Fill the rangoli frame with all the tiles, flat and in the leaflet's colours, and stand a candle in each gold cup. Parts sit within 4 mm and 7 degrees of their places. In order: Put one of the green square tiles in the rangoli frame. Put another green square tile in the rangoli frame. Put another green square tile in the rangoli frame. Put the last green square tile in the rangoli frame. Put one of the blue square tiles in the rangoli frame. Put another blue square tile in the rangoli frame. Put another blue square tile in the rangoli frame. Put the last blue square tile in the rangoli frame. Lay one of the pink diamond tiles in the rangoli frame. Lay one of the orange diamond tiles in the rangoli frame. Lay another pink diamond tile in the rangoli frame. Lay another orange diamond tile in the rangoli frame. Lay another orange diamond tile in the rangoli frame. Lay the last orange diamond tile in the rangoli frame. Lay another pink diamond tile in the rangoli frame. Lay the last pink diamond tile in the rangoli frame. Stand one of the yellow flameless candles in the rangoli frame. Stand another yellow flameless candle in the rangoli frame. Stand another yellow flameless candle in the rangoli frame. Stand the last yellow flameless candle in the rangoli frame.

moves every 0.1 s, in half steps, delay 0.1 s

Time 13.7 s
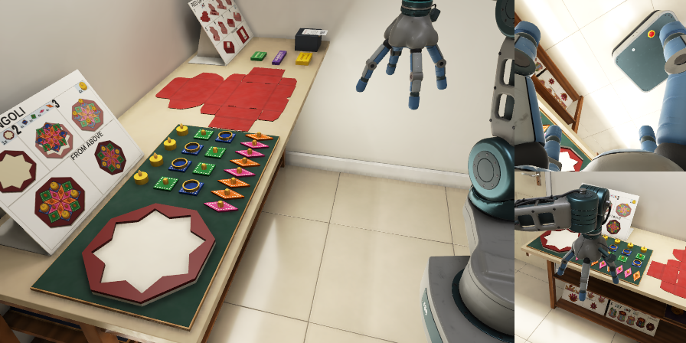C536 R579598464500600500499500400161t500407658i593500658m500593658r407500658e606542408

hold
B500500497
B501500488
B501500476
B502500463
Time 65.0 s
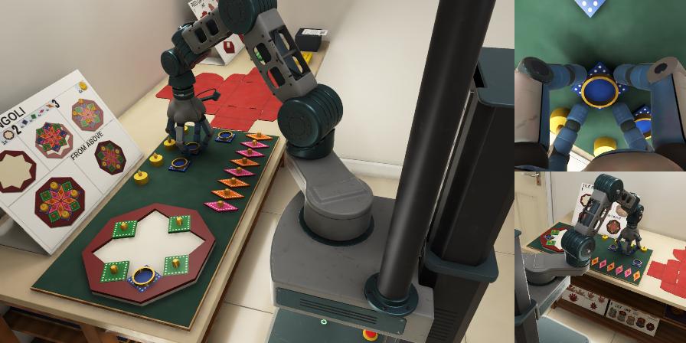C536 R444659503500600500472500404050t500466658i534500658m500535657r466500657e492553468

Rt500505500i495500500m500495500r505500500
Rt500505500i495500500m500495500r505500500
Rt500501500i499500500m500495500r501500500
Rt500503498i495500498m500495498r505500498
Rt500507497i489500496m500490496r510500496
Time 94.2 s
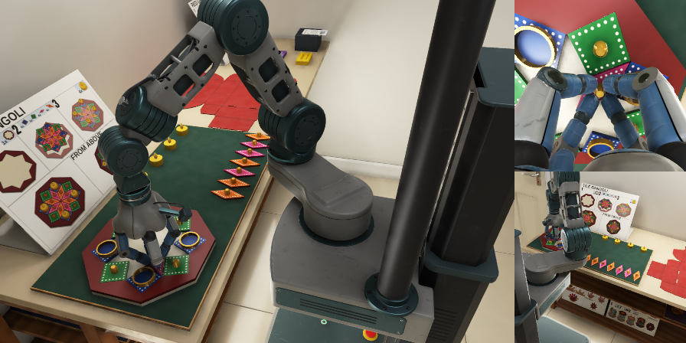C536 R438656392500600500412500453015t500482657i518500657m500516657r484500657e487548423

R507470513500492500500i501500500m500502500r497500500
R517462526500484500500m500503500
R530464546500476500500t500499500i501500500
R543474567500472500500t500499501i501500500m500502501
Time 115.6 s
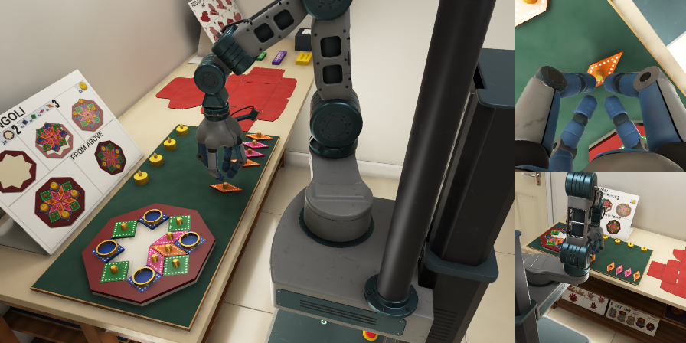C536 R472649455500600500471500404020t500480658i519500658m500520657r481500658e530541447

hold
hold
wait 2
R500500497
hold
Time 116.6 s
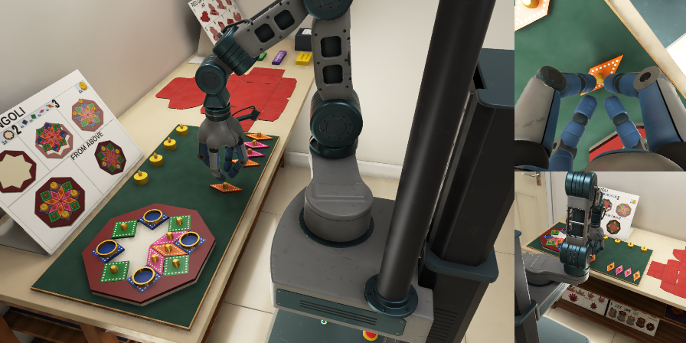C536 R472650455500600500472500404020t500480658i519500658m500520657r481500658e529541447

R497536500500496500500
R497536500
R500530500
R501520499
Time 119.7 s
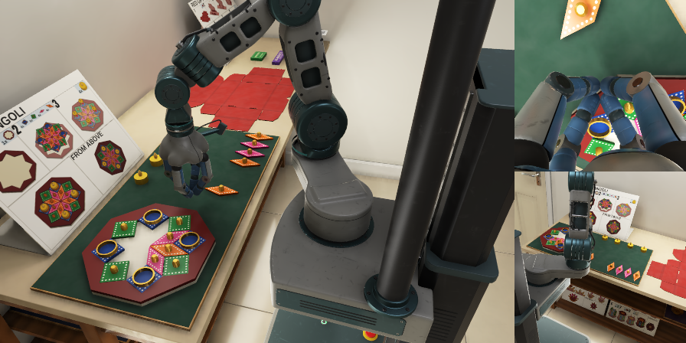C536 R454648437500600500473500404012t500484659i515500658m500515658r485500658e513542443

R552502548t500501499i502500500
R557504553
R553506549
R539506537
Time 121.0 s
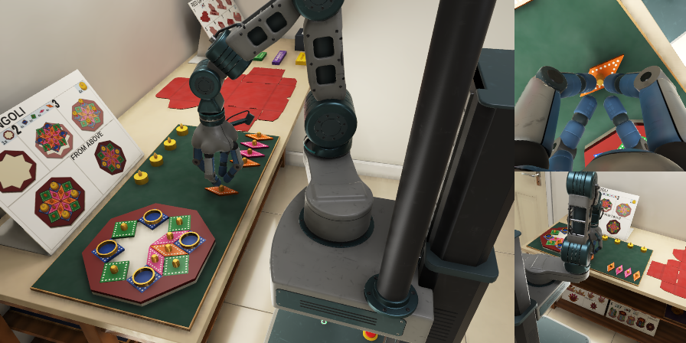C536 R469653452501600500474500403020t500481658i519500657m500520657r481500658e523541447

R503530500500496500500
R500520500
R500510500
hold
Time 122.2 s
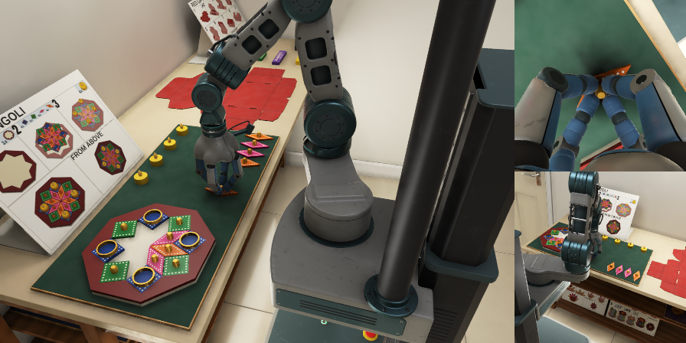C536 R469658452500600500476500403014t500484657i516500658m500517658r485500658e520542447

hold
R496496496
R489484488
R475468477
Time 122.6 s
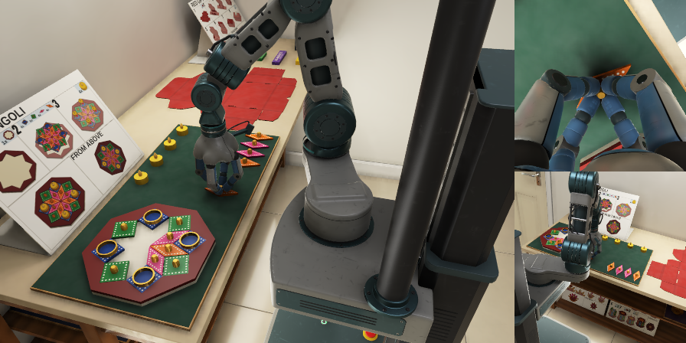C536 R468657451500600500476500403011t500486656i515500657m500516657r486500657e520542447

R461458463500502500500
R444458448
R429468435500502500500
R421482427500502500500
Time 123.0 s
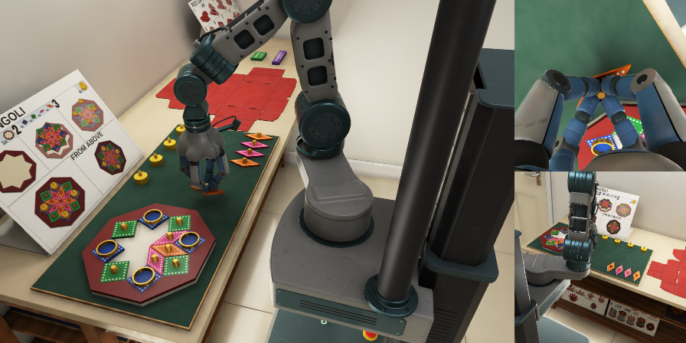C536 R457649440500600500475500403011t500486656i515500657m500516657r486500657e516542444

R419494422500502500500
R421500424500502500500
R419500425500502500500
R422500425499502501500
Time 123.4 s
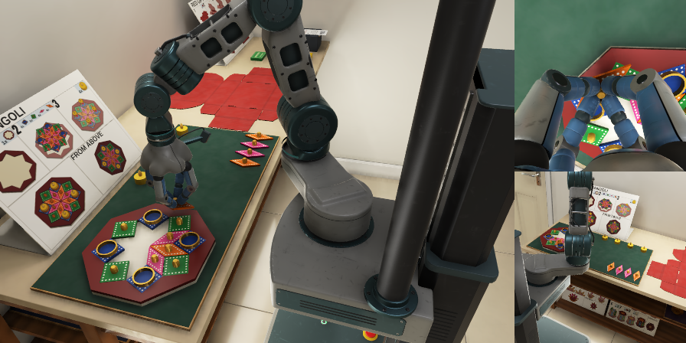C536 R441648424501600500473501404011t500486656i515500657m500516657r486500657e499544438

R422500425499502501500e426524463
R428508431e431526463
R436518440500502503500e437526464
R451524455
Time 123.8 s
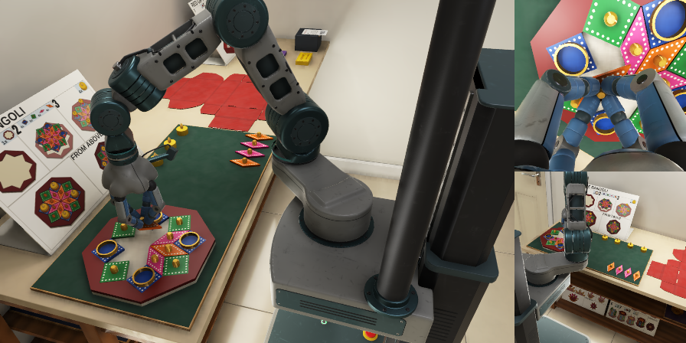C536 R425650409501600500472500404010t500487656i515500657m500516657r486500657e484549430

R469524471499502501500
R483518486
hold
R499502499
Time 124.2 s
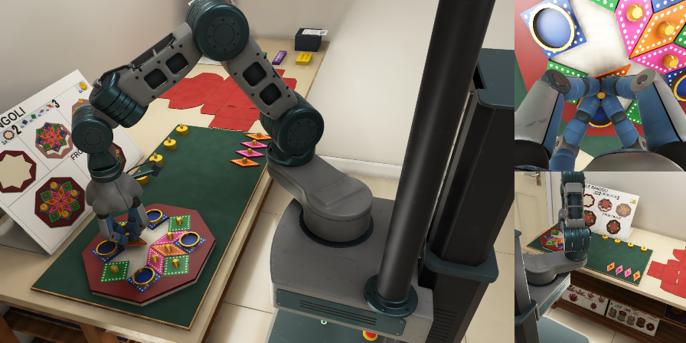C536 R421653405501600500471500404010t500487656i515500657m500516657r486500657e479551427

hold
hold
R501506501500498500500
R501510504501496501500
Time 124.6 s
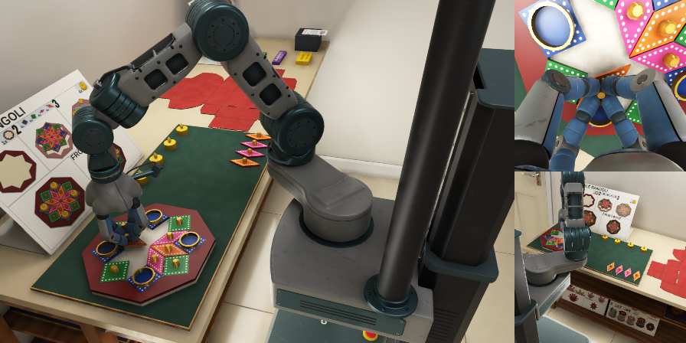C536 R421654405500600500471500404010t500487656i515500657m500516657r486500657e479551427

R501512504
R501508501
hold
R500502500
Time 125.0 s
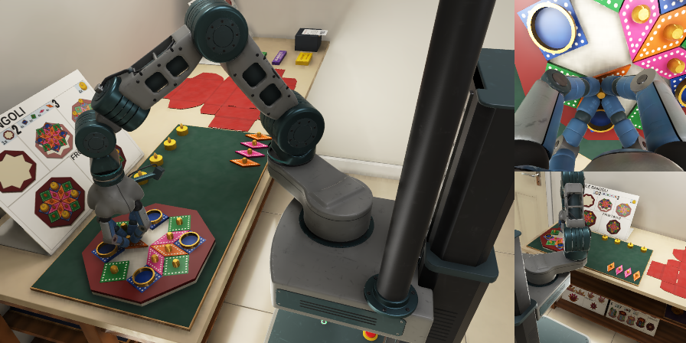C536 R421656406500600500473500404010t500487656i515500657m500516657r486500657e478552427

hold
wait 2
R500500500t500502499i496500498m500495498r504500498
Rt500499500i499500500m500501500r499500500
Rt500498500i502500500m500502500r498500500
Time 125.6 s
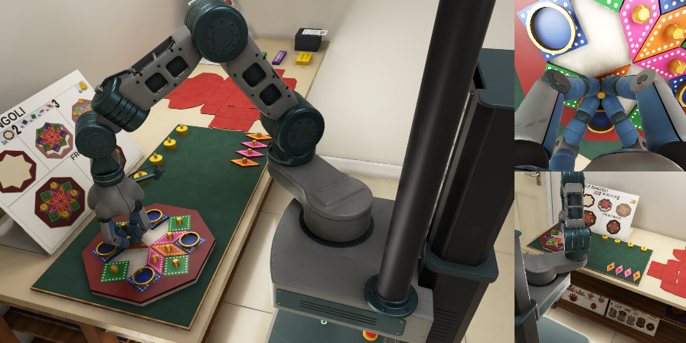C536 R421656406500600500473500404013t500486657i516500657m500517658r485500658e478552427

Rt500497500i503500500m500503500r497500500
R501488501
R504474507t500498500r497500500
R514458520t500498500i501500500
R525450537t500498501i501500500
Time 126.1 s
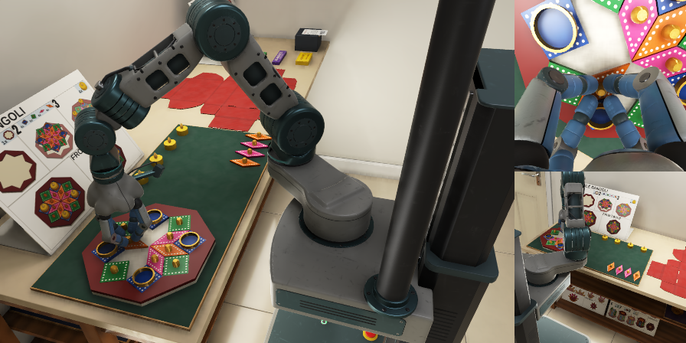C536 R421653406500600500473500404017t500483657i518500657m500519658r482500658e480551427

R539448557
R551456576500500497500
R557474587
R561490592
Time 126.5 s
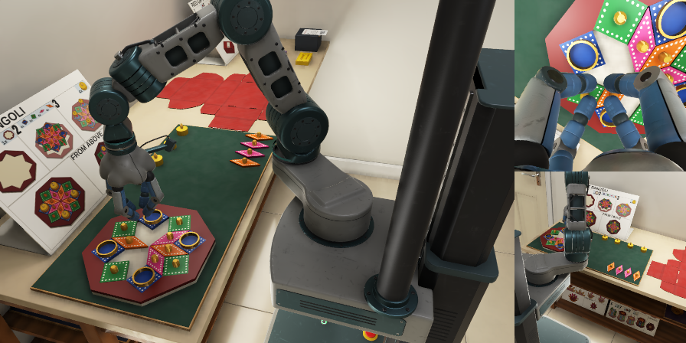C536 R430643420500600500473500404020t500481658i519500657m500519658r481500658e495545437

R562498593
R563498594
R563500594
R562500593500502500500
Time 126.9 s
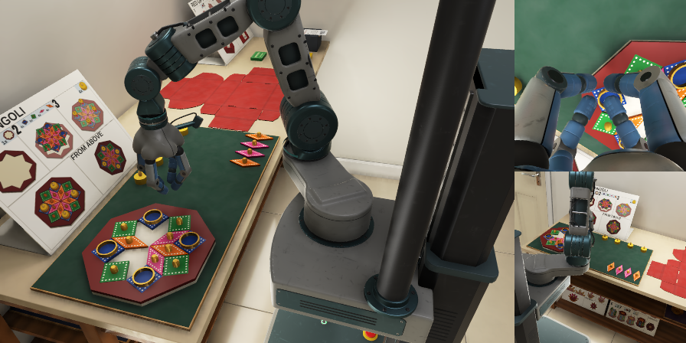C536 R442642437500600500473500404020t500481658i519500657m500519658r481500658e505543443

R561500594
R561500594
R562500593
R562498593
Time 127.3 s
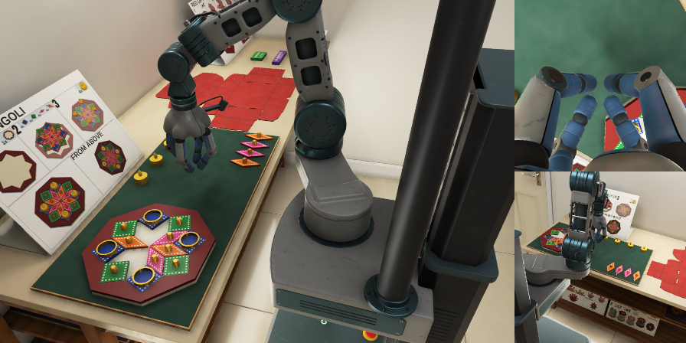C536 R455642457500600499472499404020t500481658i519500657m500519658r481500658e517542448

R563498594
R562500593
R562500593e531506523
R562500593
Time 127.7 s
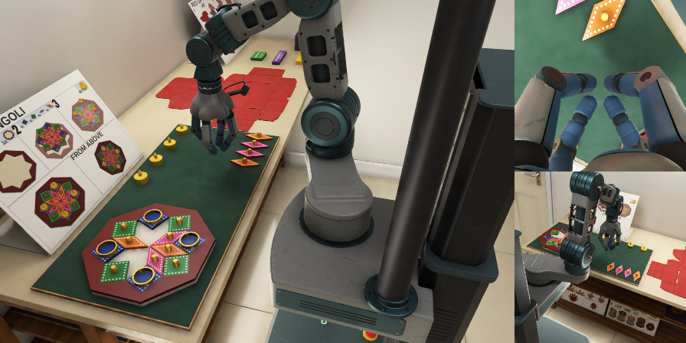C536 R468642477500600499472499404020t500481658i519500657m500519658r481500658e525542451

R563500594
R561500594
R562504593
R562508590
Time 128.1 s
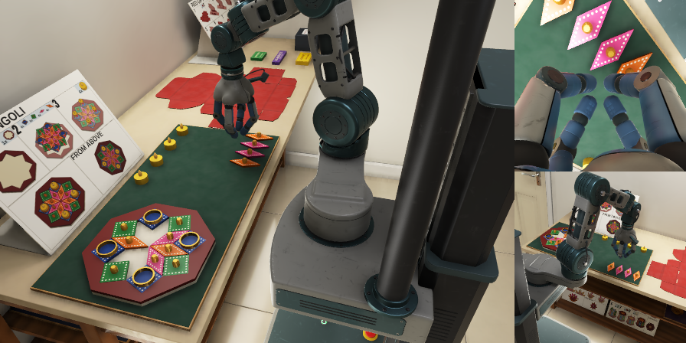C536 R482642500500600499472499404020t500481658i519500657m500519658r481500658e531544459

R552520580501502499500
R541532566
R530536546
R519528529
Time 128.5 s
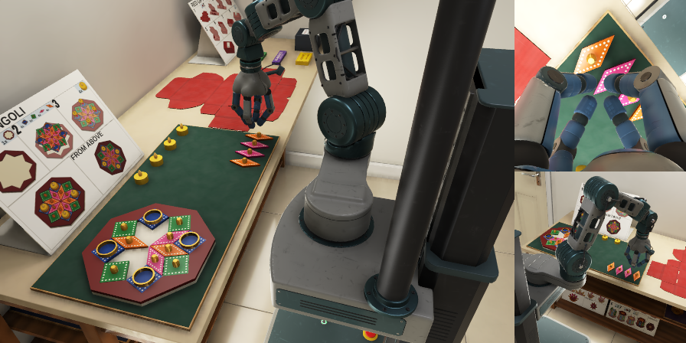C536 R493647516501600499472499404020t500481658i519500657m500519658r481500658e530547467

R508514511
hold
R500500500
hold
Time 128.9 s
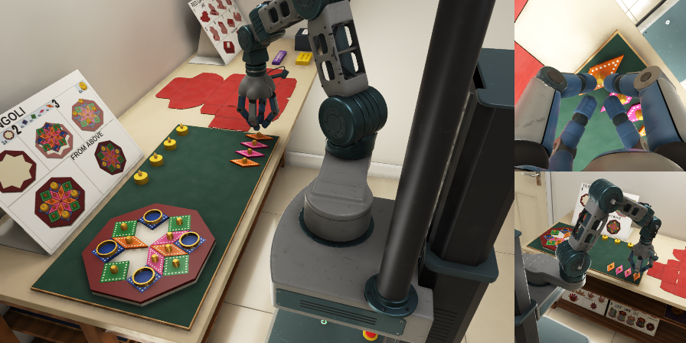C536 R495650518501600500472500404020t500481658i519500657m500519658r481500658e530547468

hold
R499512499
R499524499
R500534500
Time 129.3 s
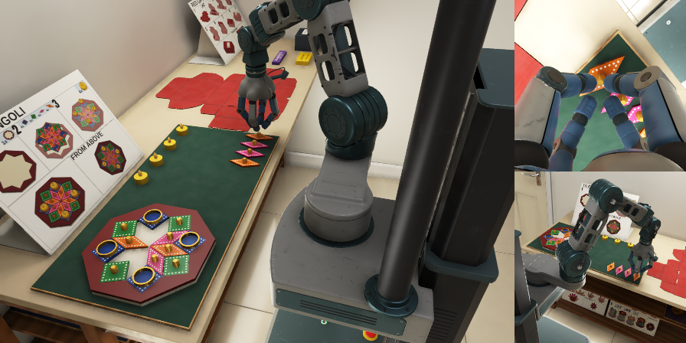C536 R494652518501600500471500404020t500481658i519500657m500519658r481500658e529548469

R500534500
R500528500
R500518500
R500510500501500501500
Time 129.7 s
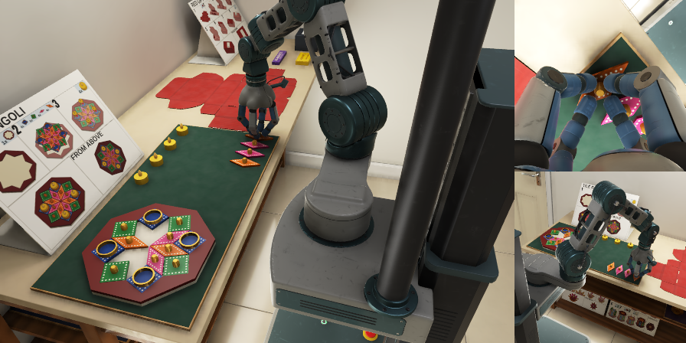C536 R494658518501600500471500404020t500481658i519500657m500519658r481500658e528549471

hold
hold
Ri496500500m500495500r504500500
hold
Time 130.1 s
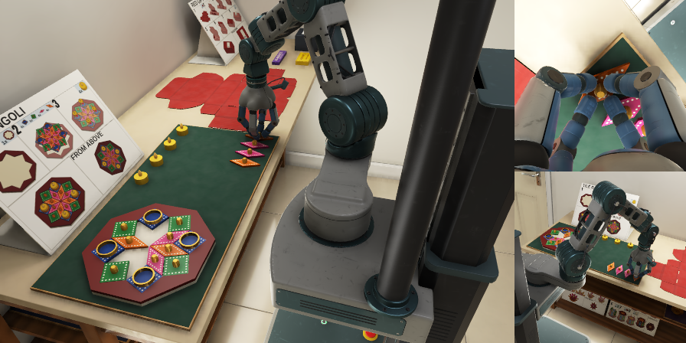C536 R494658518500600500471500404019t500481658i518500657m500519658r482500657e528550471

Ri496500500m500497500r504500500
Ri501500500m500500499r504500500
R500502500i499500500m500497499r501500500
Rt500504499i495500498m500492497r504500498
Rt500507497i490500495m500487494r508500495
hold
R500500500
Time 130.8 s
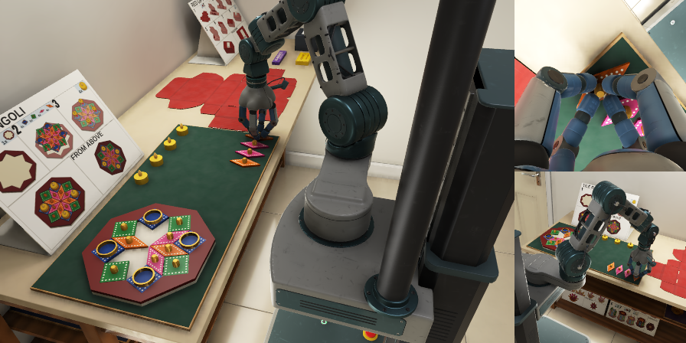C536 R494658518500600500471500404018t500481658i516500657m500518659r486500657e528550471

R500490497500502500500i491500496
R496478493500506500500t500504498
R488462479500516500500m500494497r508500496
R478454460499526499500
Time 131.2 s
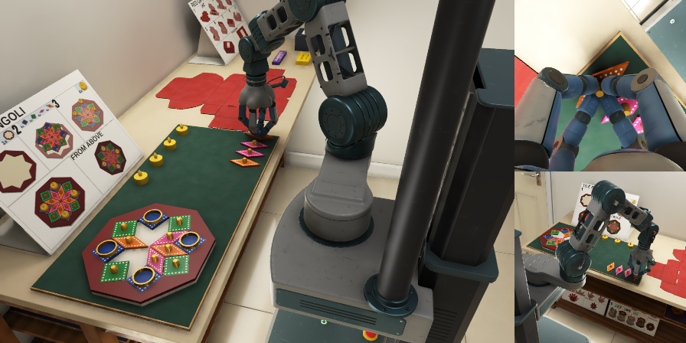C536 R494655517500600500468500405010t500484657i515500657m500513656r487500656e529548468

R464462437499532499500
R453474420500536500500
R446488407500540500500
R445496400499540501500e495490463
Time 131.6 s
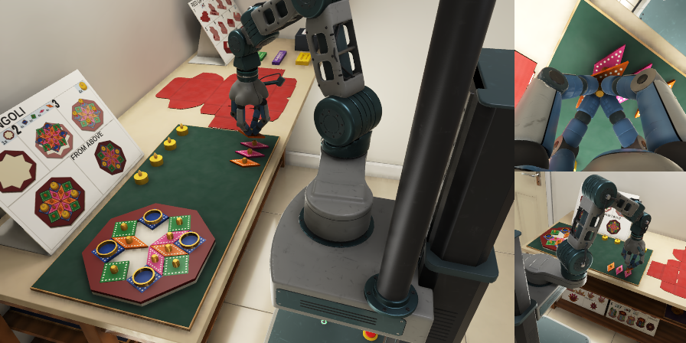C536 R487648505500600501449501414011t500484656i515500657m500513656r487500656e529544461

R442500400497540500500e492494469
R442500400497540500500i491499495m500495498r508499496
R441500399499540499500
R442500397500540500500
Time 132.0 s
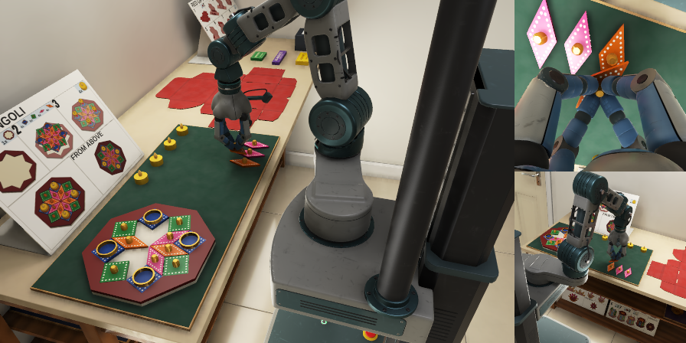C536 R474648482500600500424500435011t500484656i515500657m500513656r487500656e526542452

R444500399499540501500
R444500399499540501500
R442500400497540500500
R442500400499540499500i491499496r508499496
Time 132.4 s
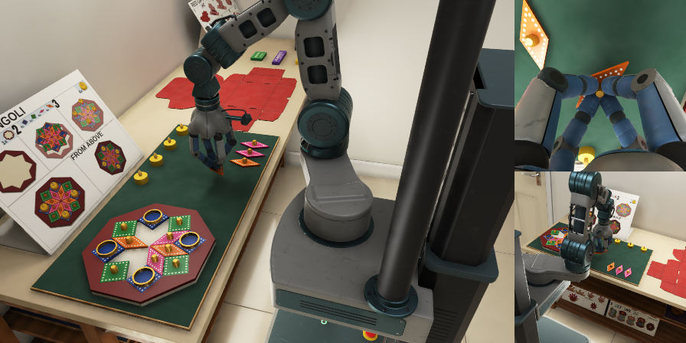C536 R464648463500600501410500456011t500484656i515500657m500513657r487500656e521541448

R442500400500540500500i491499496r508499496
R442500397499540501500i491499496r508499496
R442500397499540501500i490498495r508498496
R444500401499540501500i490498495r508498496
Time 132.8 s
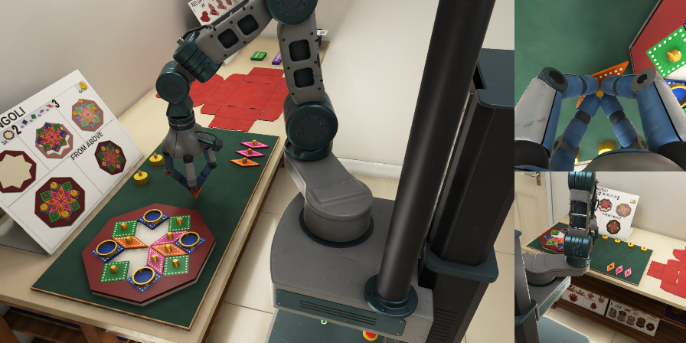C536 R450648438500600500401500488011t500484656i515500657m500513657r487500656e508542442

R445500406499540501500i490498495r508498496
R451502411499540501500i490498495r508498496
R460512430500536500500i490498495r508498496e451514472
R471522450500530500500i490498495m500496498r508498496
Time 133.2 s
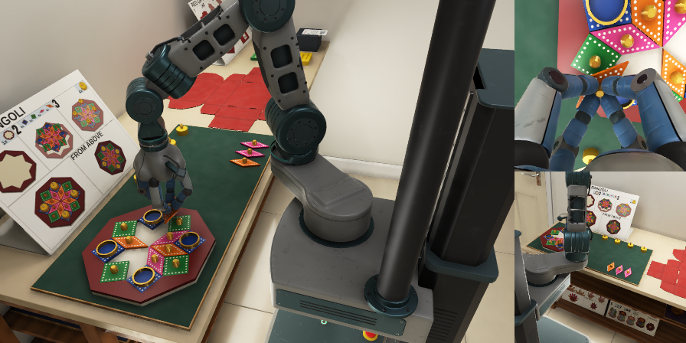C536 R440648421500600500401500513011t500484656i515500657m500513657r487500656e498543436

R485524473499520501500i490498495r508498496
R492522486499510501500i490498495r508498496
R499514496i490498495r509498496
Ri490498495r509498496
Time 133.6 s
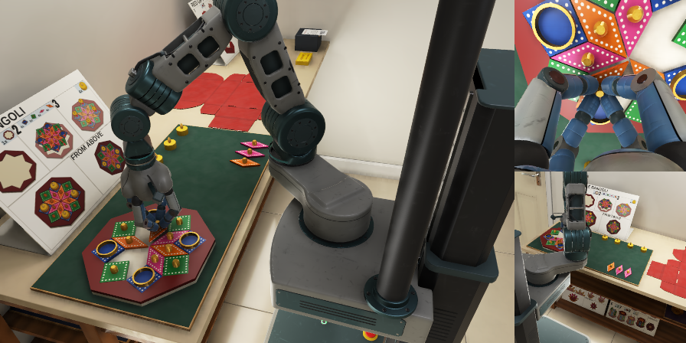C536 R436653413500600501404500529011t500484656i515500657m500513657r487500656e491545432

R500500503499500501500i490498495r509498496
Ri490498495r509498495
Ri490498495r509498495
Ri490498495r509498496
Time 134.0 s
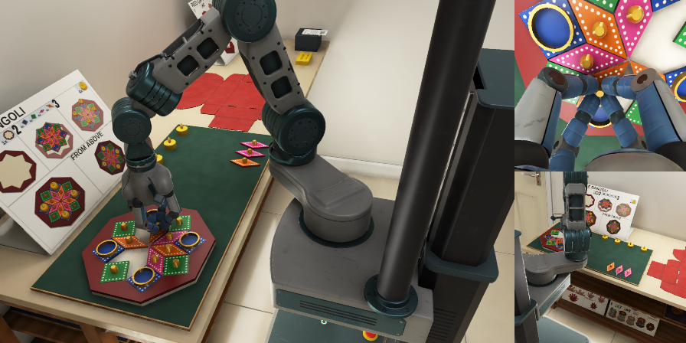C536 R436654414500600500404500529011t500484656i515500657m500513657r487500656e491545432

Ri490498495r508498496
R499500501500498500500i490498495r509498496
R496500504i490498495m500497499r509498495
R497504503500498500500i490498495r509498495
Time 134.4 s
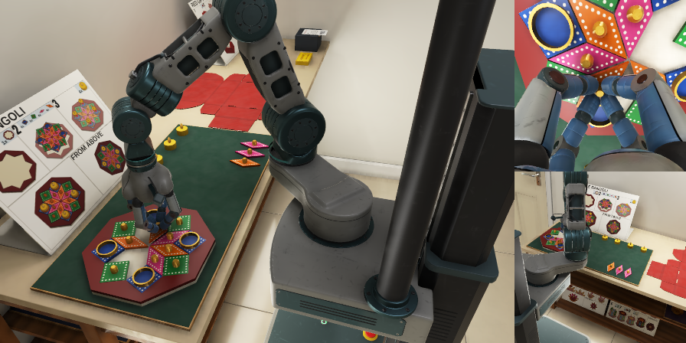C536 R436654414500600500404500529011t500484656i515500657m500513657r487500656e491545432

R499510501i490498495r509498495
R500512500i490498494r509498495
R500510500i490498494r509498495
Ri490498494r509498495
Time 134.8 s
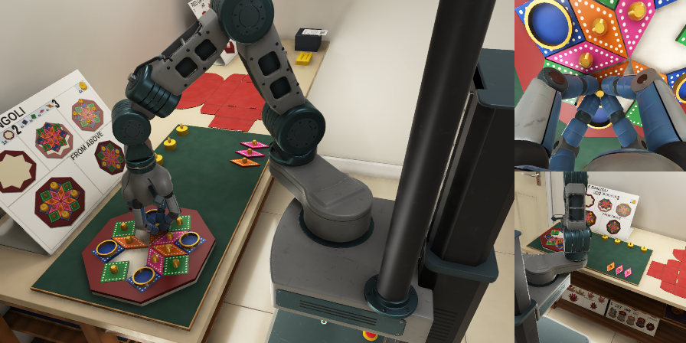C536 R435655414500600500404500528011t500484656i515500657m500513657r487500656e490546432

Ri490498495r509498495
R500500500i490498495r509498495
Ri490498495r509498495
Ri490498495r509498495
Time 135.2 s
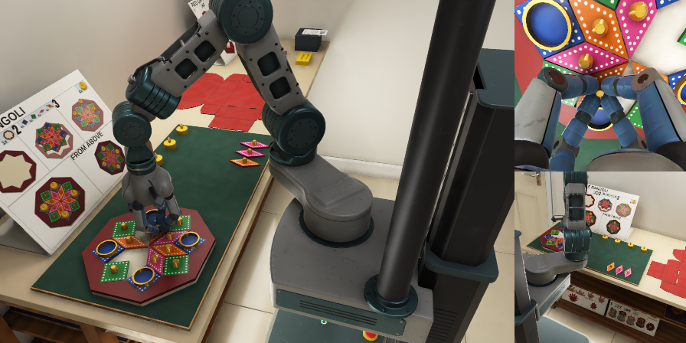C536 R436656414500600500404500528011t500484656i515500656m500513657r487500656e490546432

Rt500502499i495499498m500498499r504499498
R500502500t500499500i501500500m500501500r499500500
Rt500497500i503500500m500502500r497500500
Rt500498500m500502500
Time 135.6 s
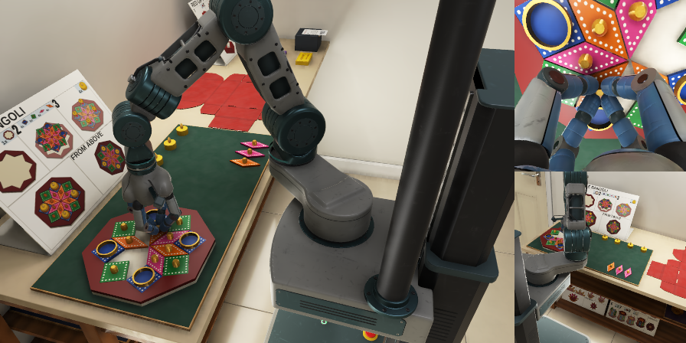C536 R436656414500600500404500528012t500483656i515500656m500514657r487500655e490546432

R500498500
R500484500t500501500
R504470504m500502500r498500500
R508460511t500500501i501500501m500504500r497500501
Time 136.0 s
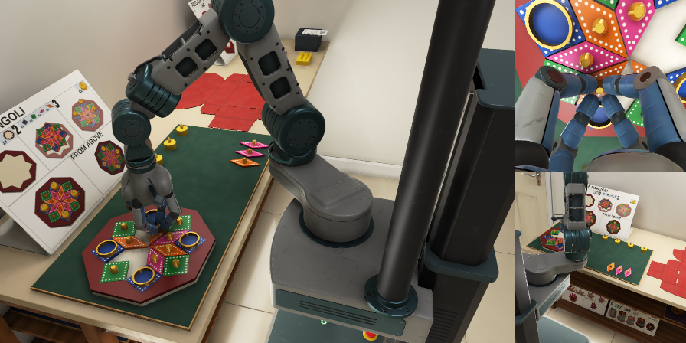C536 R436653414500600500404500528014t500483656i517500656m500516657r485500655e492545433

R518462527t500499501i502500501r496500501
R532474544t500498501r497500502
R544488563
R555496577i501500501
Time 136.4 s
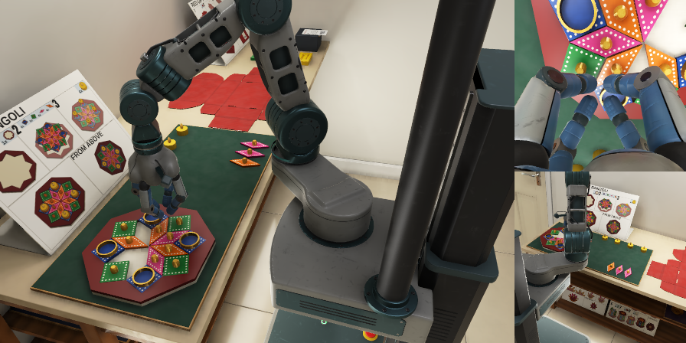C536 R441647421500600500404500528019t500481657i518500657m500519657r481500657e498543436

R561498586
R564500589
R564500589
R564500589
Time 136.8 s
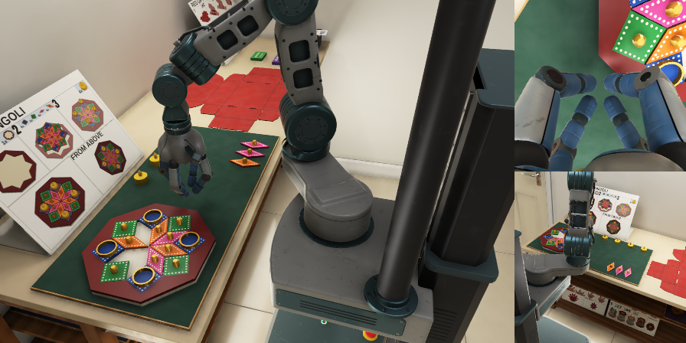C536 R455647442499600500404499528020t500481657i519500657m500519657r481500658e515541444

R564500589501502499500
R564500589
R564500589
R564500589
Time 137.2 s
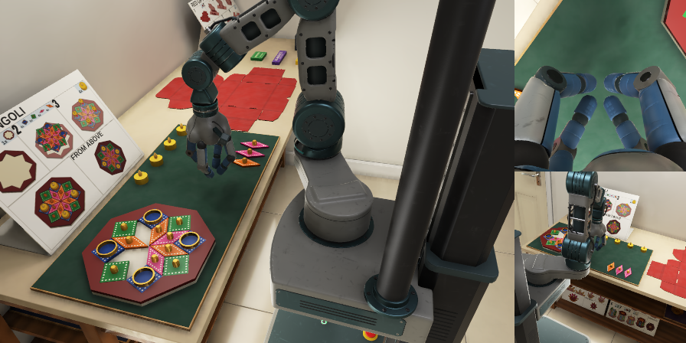C536 R468647461499600500404500528020t500481657i519500658m500519657r481500658e526541447

R562500587
R558500583
R551502570
R539508554
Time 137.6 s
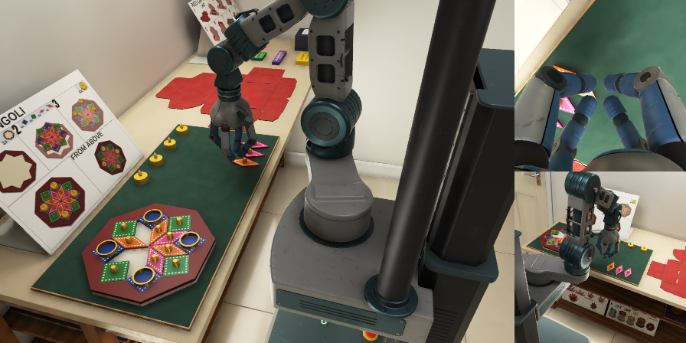C536 R479647476500600500404500528020t500481657i519500658m500519657r481500658e531541448

R523512536
R511514517
R504512507
R501506501
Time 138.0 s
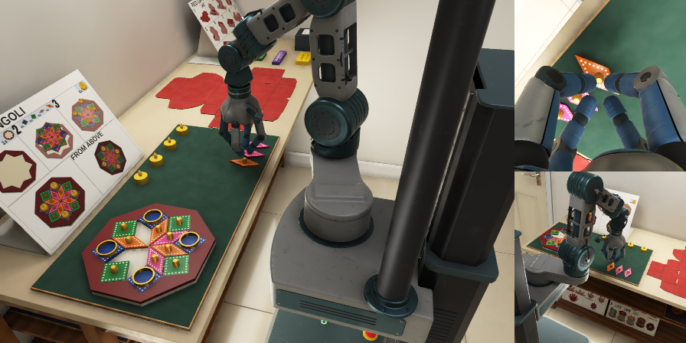C536 R484650483500600500404500528020t500481657i519500658m500519657r481500658e532541450

hold
hold
R500512500
R500524500
